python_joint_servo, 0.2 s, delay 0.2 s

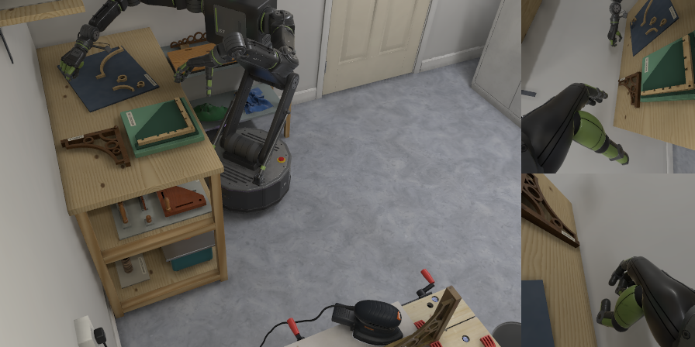R joints 87 75 -99 81 89 -17 -19, 604 -496 135, 45 -19 -87, 85 38 36, 14, tips 17 27 106, 17 68 108, 6 43 75, -10 40 67, -22 39 59. L joints 91 34 -48 60 100 -88 -66, 612 194 361, 40 -13 -91, -1 99 -14, 96, tips 15 12 123, 21 -106 124, 4 -106 125, -13 -107 122, -28 -104 102. Torso joints 383. Base. Camera 1728 1132 1370, -61 -36 -71, -52 86 0
right.servo_j([1.525, 1.309, -1.732, 1.411, 1.546, -0.293, -0.336])
right.gripper.move(0.014)
right.move_thumb(0.017, 0.027, 0.106)
right.move_index(0.017, 0.068, 0.108)
right.move_middle(0.006, 0.043, 0.075)
right.move_ring(-0.010, 0.040, 0.067)
right.move_little(-0.022, 0.039, 0.059)
left.servo_j([1.597, 0.591, -0.837, 1.049, 1.748, -1.527, -1.159])
left.gripper.move(0.096)
left.move_thumb(0.015, 0.012, 0.123)
left.move_index(0.021, -0.106, 0.124)
left.move_middle(0.004, -0.106, 0.125)
left.move_ring(-0.013, -0.107, 0.122)
left.move_little(-0.028, -0.104, 0.102)
torso.move(0.383)
base.move(0.000, 0.000, 0.000)

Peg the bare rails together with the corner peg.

right.servo_j([1.503, 1.402, -1.674, 1.292, 1.750, -0.481, -0.416])
left.servo_j([1.597, 0.590, -0.837, 1.047, 1.748, -1.528, -1.160])
